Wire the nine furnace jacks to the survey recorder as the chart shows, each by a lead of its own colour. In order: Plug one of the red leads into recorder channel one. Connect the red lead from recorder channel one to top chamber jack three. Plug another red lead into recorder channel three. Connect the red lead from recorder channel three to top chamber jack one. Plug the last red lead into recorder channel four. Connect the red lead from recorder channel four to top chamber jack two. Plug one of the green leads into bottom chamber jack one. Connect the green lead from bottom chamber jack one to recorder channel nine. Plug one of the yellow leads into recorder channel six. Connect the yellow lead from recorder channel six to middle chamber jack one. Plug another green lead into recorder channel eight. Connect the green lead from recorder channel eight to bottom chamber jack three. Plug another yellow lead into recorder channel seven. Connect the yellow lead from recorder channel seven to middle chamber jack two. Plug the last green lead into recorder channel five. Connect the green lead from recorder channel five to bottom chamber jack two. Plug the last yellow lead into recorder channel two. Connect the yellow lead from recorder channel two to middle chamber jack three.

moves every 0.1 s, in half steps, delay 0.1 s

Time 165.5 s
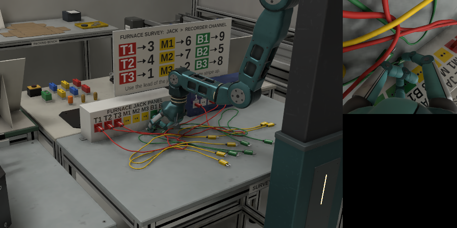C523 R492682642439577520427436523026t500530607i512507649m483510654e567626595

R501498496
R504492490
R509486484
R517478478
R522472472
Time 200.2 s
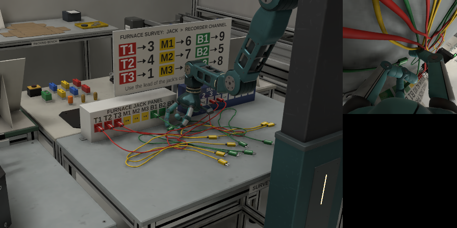C523 R513683647455574450450433445046t500529607i528516653m472516653e565621611

R494500495
R491500492
R491500492500502500500
R494500495
hold
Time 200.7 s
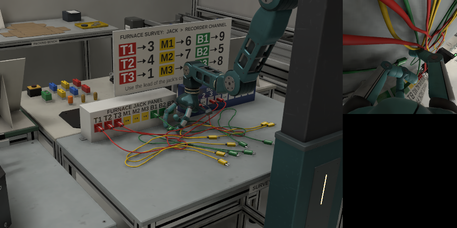C523 R511683646455574450450433445047t500529607i528516653m472516653e565622610

hold
hold
hold
Ri493496502m507496502
Ri484491494m516491494
Ri484491493m516491493
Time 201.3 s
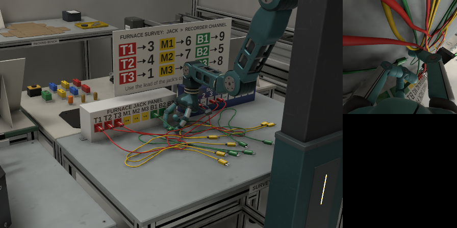C523 R511683645455574450450433445041t500529607i525514654m475515654e565622610

Ri484491492m516491492
Ri485491491m515491491
Ri485491491m515491491
hold
hold
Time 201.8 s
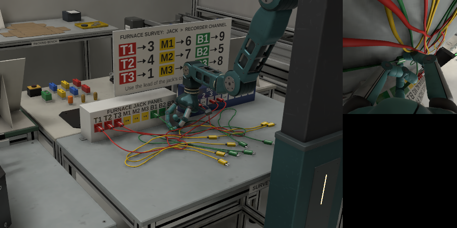C523 R511683645455574450450433445025t500529607i515509649m486508648e565622610

hold
R504498501500504500500i485491490
R510496504499510502500
R519492509499520502500
R526486510497528503500
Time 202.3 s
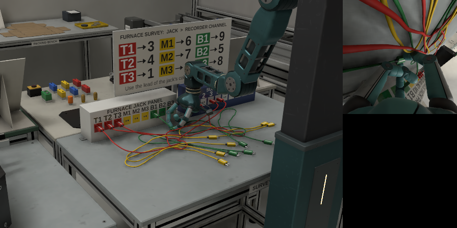C523 R513682646451574453447432449025t500529607i515509649m486508648e567623609

R530476505497536503500
R530466502499544502500
R528458495500548500500
R528456490500552500500
R529460491499558502500
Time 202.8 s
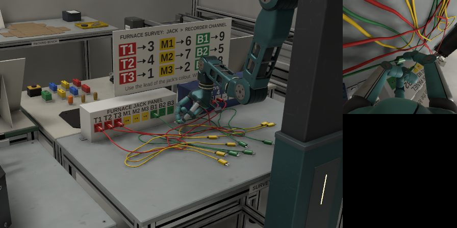C523 R519674647437573472434431470025t500529607i515509649m486508648e573626601

R532466493499562502500
R535472496500568500500
R535478499500572500500
R537484500502574501500
R536486502500574500500
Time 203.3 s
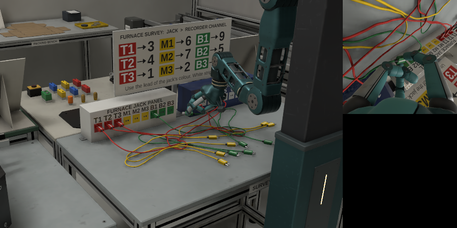C523 R529666647433572517430431517025t500529606i515509649m486508648e583629583

R536486505500574500500
R536488510500574500500
R537492516502574501500
R538496520502574501500
R538498523499574502500
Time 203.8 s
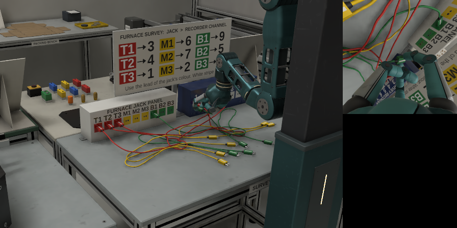C523 R539664651457572555455430556025t500529607i515509649m486508648e588628575

R537498524499574502500
R537498527500574500500
R539500528500572500500
R540500530500562500500
R541500533500550500500
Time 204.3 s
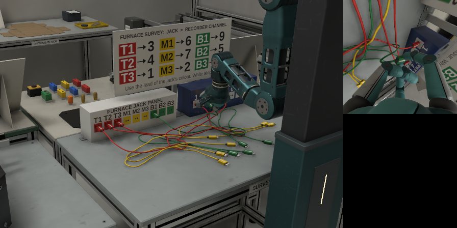C523 R550664658497572569496431572025t500529606i515509649m486508648e586629578

R542500534500540500500
R544500535500534500500
R545500534500530500500
R544500535501530498500
R544500535501530498500
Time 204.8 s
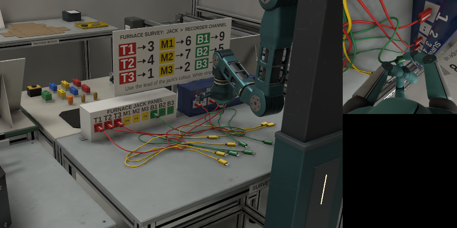C523 R562664667518572567518431570025t500529607i515509649m486508648e583629584

R539500534500528500500
R532500525500522500500
R522500517500514500500
R512500508
R505500504500502500500
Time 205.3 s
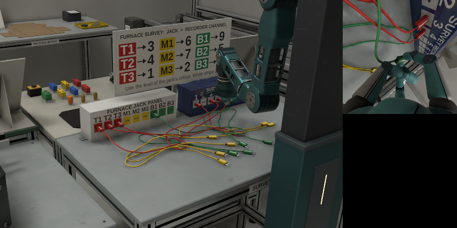C523 R569664673529572563530430565025t500529606i515509649m486508648e581628589

hold
hold
R505500504500502500500
R513500509
R527502518500504500500
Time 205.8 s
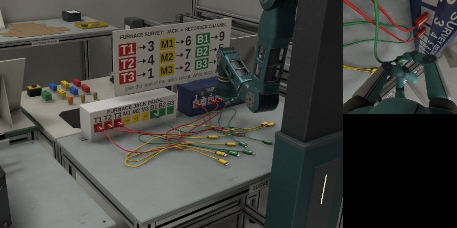C523 R570664674530572563530430565025t500529607i515509649m486508648e581628590

R537502524500506500500
R540502530501506498500
R542500531501506498500
R542500531500506500500
R542502528500506500500
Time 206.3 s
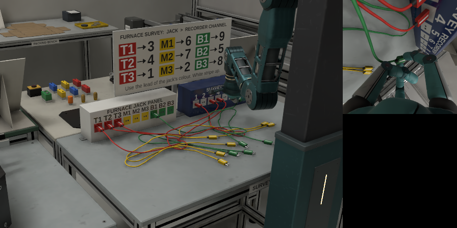C523 R580664680533572562533430563025t500529606i515509649m486508648e581628593

R542502528500506500500
R544502528500508500500
R543500530501508498500
R543500530501506498500
R540500530500506500500
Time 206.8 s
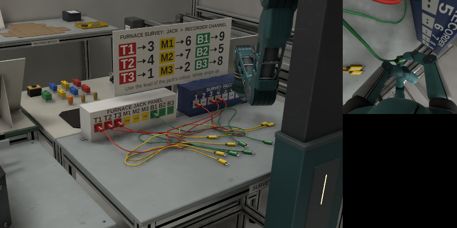C523 R592665688537571559537430561025t500529607i515509649m487508648e582627601

R540500530
R539502528
R540502527
R539500526
R537500524
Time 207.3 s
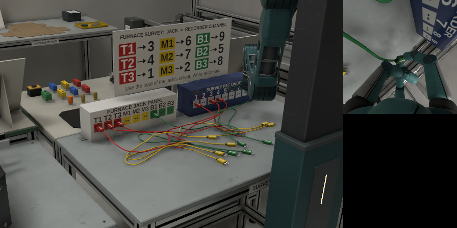C523 R602665695538572559538430561025t500529607i515509649m487508648e585625608

R536500526500498500500
R537500527
R537500527
R539500526
R537500527500498500500
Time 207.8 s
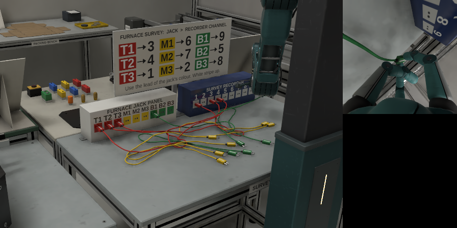C523 R610665701537572559538430561025t500529607i515509649m487508648e587623613

R536500526
R537500527
R537502524500496500500
R531502522501490498500
R522500517501480498500
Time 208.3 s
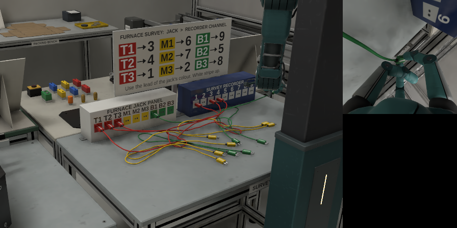C523 R620666709535572561535430562025t500529607i515509649m487508647e592619620

R510500506500462500500
R497502500500444500500
R488504495500434500500
R485504495498430499500
R483504498498428499500
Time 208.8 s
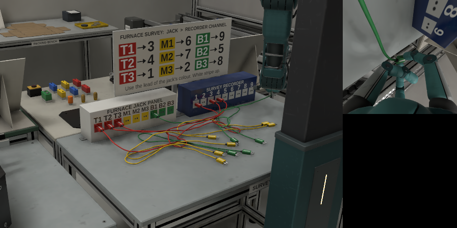C523 R619666709508571570508430571025t500529606i515509649m487508647e595619619

R479504503500428500500
R476504506500430500500
R477504509500434500500
R477508514498448499500
R476510519498464499500
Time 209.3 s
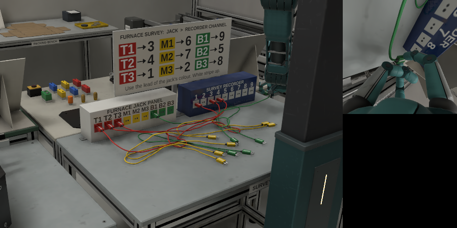C523 R612667711465572560463430562025t500529607i515509649m487508647e601614626

R476512524500482500500
R481512525
R484508521
R488504514
hold
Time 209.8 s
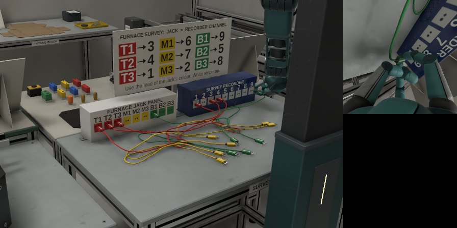C523 R607670716460572557458430559025t500529607i515509649m487508647e601611631

R500500503
hold
hold
hold
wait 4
R496500505
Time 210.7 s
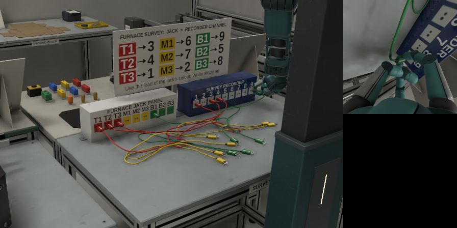C523 R607670716460572557458430559025t500529606i515509649m487508647e601611631

R494500510499500502500
R490500518
R487502521497500503500
R487502521
R487502518
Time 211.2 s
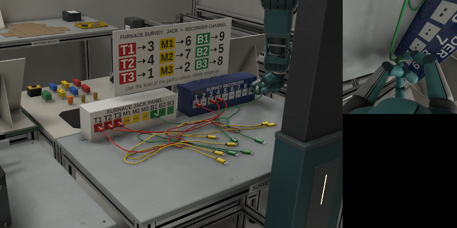C523 R605670720459572556460431560025t500529607i515509649m487508647e601607636

R488502516
R488502516
R488500516
R488502516
hold
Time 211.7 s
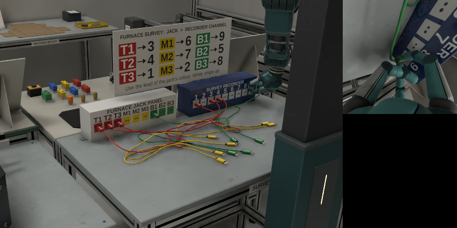C523 R603671722459572556460431560025t500529606i516509649m487507647e601604639

hold
hold
Rt500500498
Ri501501498m497502498
Ri507504499m493504499
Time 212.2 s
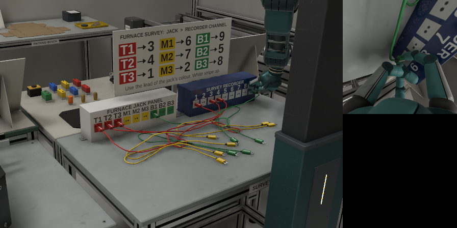C523 R603671723459572556460431560025t500529605i516509648m487507647e601604639

Ri507504498m493504498
Rt500500501i508505499m493504498
Rt500500502i507504503m492505502
Ri505503504m495503503
Ri501501504
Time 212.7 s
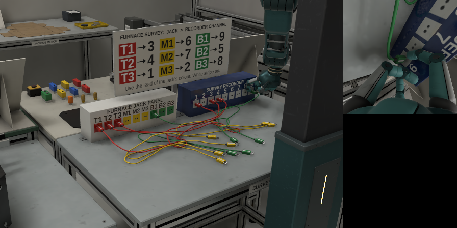C523 R603671724459572556460431560039t500529606i523513647m477513646e601604640

Ri499499503
Ri497498503m500500501
Ri498499503
Ri501501503
Ri505503501m500500501
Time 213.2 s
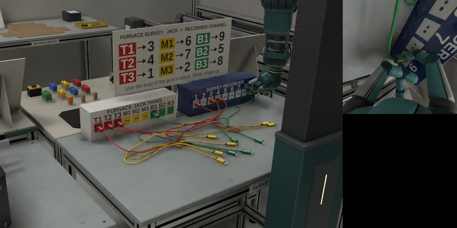C523 R603671724459572556460431560037t500529607i520511651m476514648e601604640

Ri508505500
Ri507504498
R500500494i507504498
R505498485i507504498m500500499
R511500472i504502500
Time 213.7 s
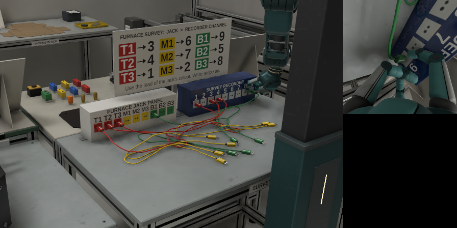C523 R603671723459572556460431560042t500530607i526515648m476514648e601604639

R517500465501498498500i498499503m501499502
R516500466i493496503m502499503
R513500476501500498500
R505500488i496498502m501499503
hold
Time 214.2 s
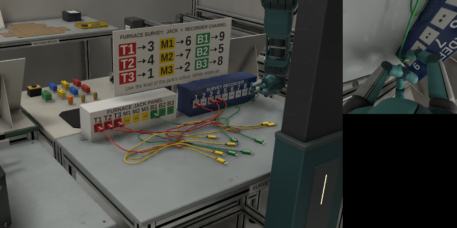C523 R606671716460572557459431559038t500529607i522513651m478513651e601611631

hold
hold
Ri492495500m509495500
Ri492495501
Ri492495500m509495500
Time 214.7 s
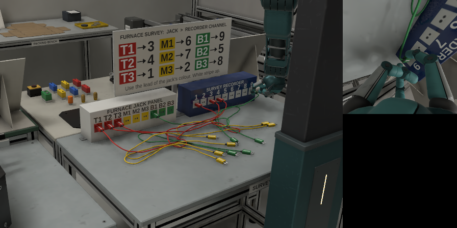C523 R606671716460572557459431559029t500529607i517510653m483510653e601611631

hold
hold
Rm502499499
Rm503498498
Rm504498498
Rm504498497
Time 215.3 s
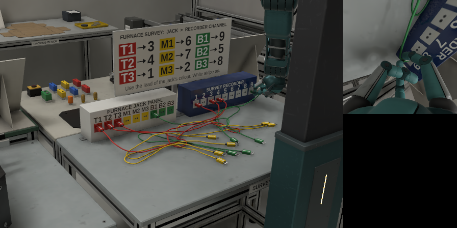C523 R606671716460572557459431559022t500529607i513507653m487507653e601611631

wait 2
Rm504498498
Rm504498499
R497500500m504498500
R496500505m504498500
R491498511t500500498m503498500
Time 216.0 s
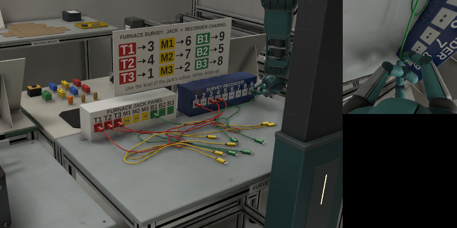C523 R606671716460572557459431559021t500529607i512507653m488507653e601610632

R487498518
R486498525m502499498
R484498531
R483496535i503502503m501499497
R481496537t500500501i505503504
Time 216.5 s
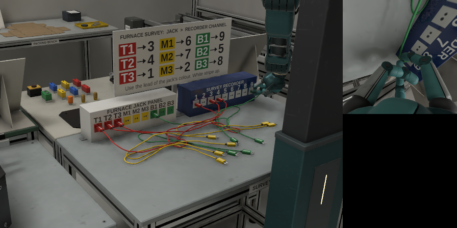C523 R606671718460573556459431560020t500529605i510506650m487507652e601608635

Rt500500502
hold
hold
hold
R486498522
R493498518
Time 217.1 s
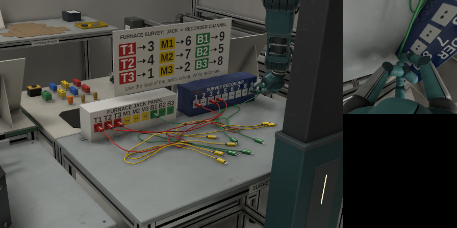C523 R606671718460573555459432560020t500529607i508505650m486508652e601607636

R498496509
R504490498t500500499i505503503m502499501
R511478488i508504504m503498502
R516468479i510506504m505497501
R520470475t500500501i506504502m504498500
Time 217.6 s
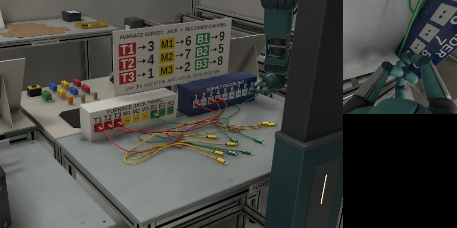C523 R607668717460572556458431559023t500530606i514508654m488507653e601610632

R517478478i499499499m500500499
R509488487i495497498
R503496497m497501500
Rm498501500
R499500502
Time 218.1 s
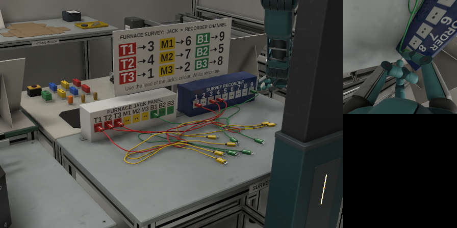C523 R610664713460572557459431559022t500530607i513508653m489507653e602612629

B499500500
B490500500
Rt500500499 B476500500
B463500499
Rt500500501 B459500499
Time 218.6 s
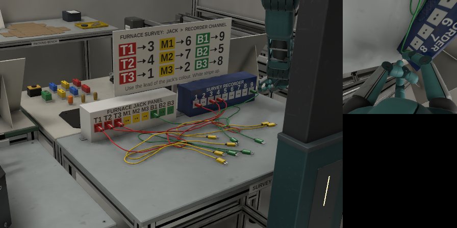C523 R611665711460572556458431559022t500530606i513507653m488507652e604612626

Rt500500501 B466500499
B482500500
hold
Rt500500498
R491506511
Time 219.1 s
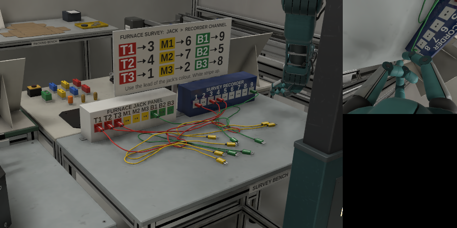C523 R621663697460571557459430558022t500530607i513507653m488507652e612612615

hold
hold
Rt500500501
hold
Rt500500501
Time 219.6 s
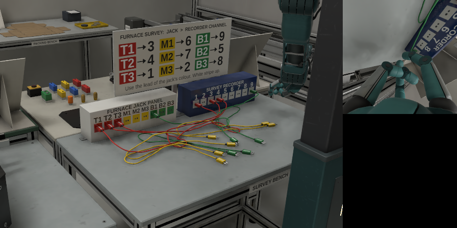C523 R620664698460572557459430559022t500530605i513507653m488507652e612612615

hold
hold
R493496486502508501500t500499498
R480492474503518500500
R454492458504536501500
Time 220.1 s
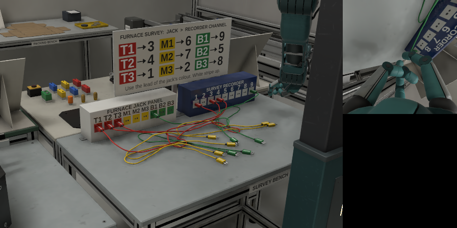C523 R619664699461572558460430559022t500529606i513507653m488507652e611613614

R434490445506550500500
R420488431506560502500t500500501
R417484425506564502500t500501501
R417486422506566505500t500501502
R417490425506568505500
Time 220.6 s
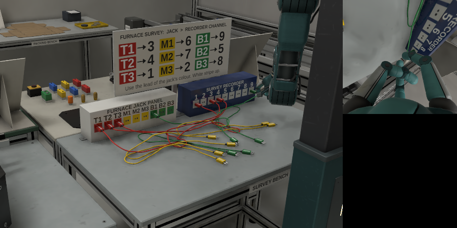C523 R602660683493568573492427568022t500529605i513507653m488507653e595626587

R417494428503568505500
R416494429502568507500
R417498431501568508500t500500498
R419502432499568507500t500499498
R420504433499568507500
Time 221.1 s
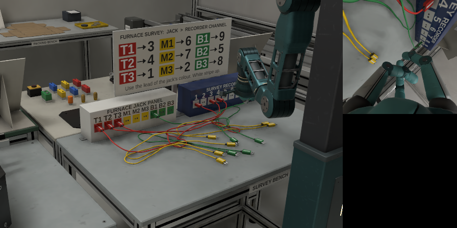C523 R581659664533567566535426557022t500530605i513507653m488507653e589628577

R419506435498566509500
R419512435496566507500t500500501
R420514436495568506500
R422518438493570505500t500501502
R423520439493568505500
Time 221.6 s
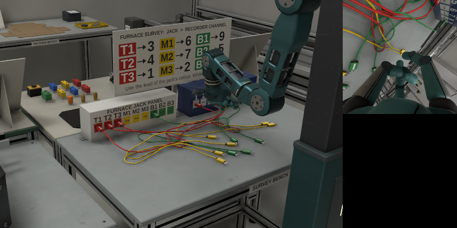C523 R564661648559570540563429532022t500529605i513507653m488507653e581627582

R426522439495566503500
R432524441493564502500
R444530452493552502500t500499498
R459536465494538500500
R477534480497522500500
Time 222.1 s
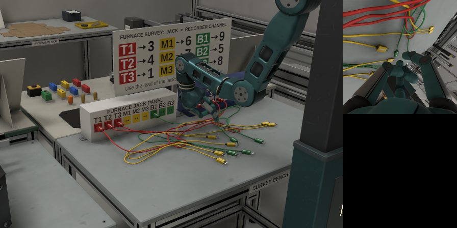C523 R545668631570572497572430495022t500529606i513507653m488507652e567622590

R491524492499510502500
R498514499
Rt500501501
R500500500t500501502
hold
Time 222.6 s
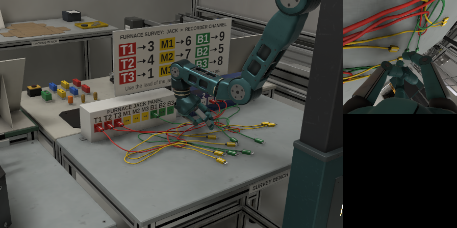C523 R543673629569572491571430491022t500529606i513507653m488507652e566621590

Ri508505500m492505500
Rt500499498i508505499
Ri508504500m492505500
hold
Ri502501500
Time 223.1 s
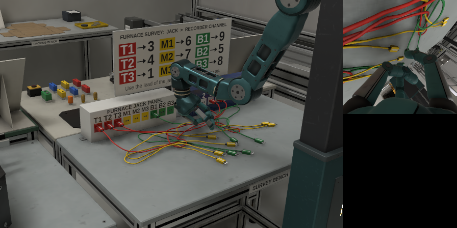C523 R543672629569572491571431491034t500529605i521512653m480512652e567621590

hold
Rt500501501
Rt500501502
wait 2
R500508500500502500500
R502518501
R502530501500504500500
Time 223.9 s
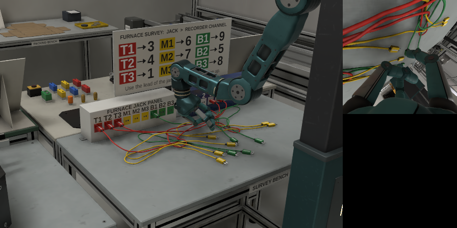C523 R543674629569572491571430490037t500530607i522513652m478513652e566621590

R502538501500504500500
R502538501500504500500
R500530500
R500520500
R500512500502500501500
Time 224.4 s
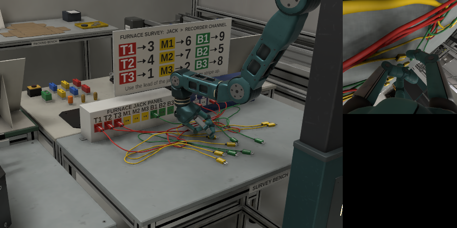C523 R543682629569572489571430489037t500530607i522513652m478513652e566621591

R500506500
hold
hold
hold
Ri492495501m509495501
Ri485491493m515491493
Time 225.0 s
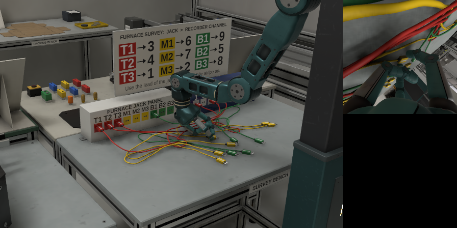C523 R543683629569572489571430488035t500530607i520512653m480512653e566621591

Ri484491492m516491492
Ri484491491m516491491
Ri485491491m515491491
hold
hold
hold
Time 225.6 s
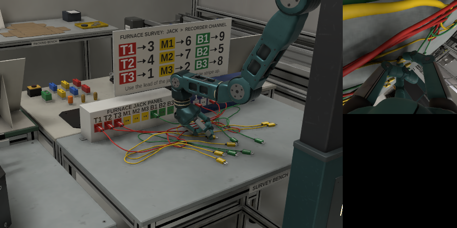C523 R543683629569572489571430488026t500530607i514508650m485509651e566621591

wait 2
R500498500
R500492500
R500480500
R500468500
R503454503500498500500
R506444505500492500500
